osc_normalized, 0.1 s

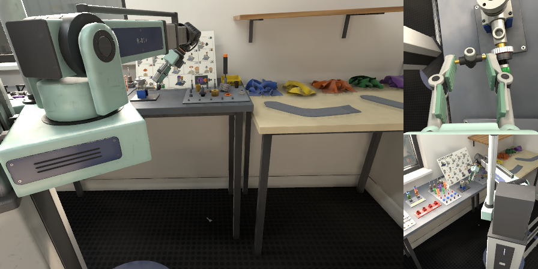R 346 448 948, -65 17 -75, 55 78 -30, 40. Base. Camera 68 -543 1161, 39 81 -44, 89 -45 -5

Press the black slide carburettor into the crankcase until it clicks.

[-0.011, 0.062, -0.002, 0.155, 0.091, 0.024, 0.36, 0.000, 0.000, 0.000]
